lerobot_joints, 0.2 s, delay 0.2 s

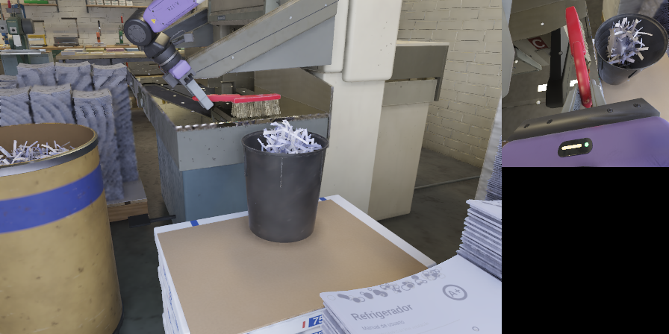R joints 15 85 -128 124 -145 89 138, 736 164 953, 60 -15 -79, -24 -97 0, 22. Torso joints 569. Camera 162 -736 1158, 60 72 -36, 77 -64 0
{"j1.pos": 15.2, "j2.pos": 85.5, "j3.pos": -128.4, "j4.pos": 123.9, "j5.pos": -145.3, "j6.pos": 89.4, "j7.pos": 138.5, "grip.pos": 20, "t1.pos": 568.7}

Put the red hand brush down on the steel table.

{"j1.pos": 9.6, "j2.pos": 82.7, "j3.pos": -124.8, "j4.pos": 123.2, "j5.pos": -142.2, "j6.pos": 95.8, "j7.pos": 141.2, "grip.pos": 0, "t1.pos": 568.8}
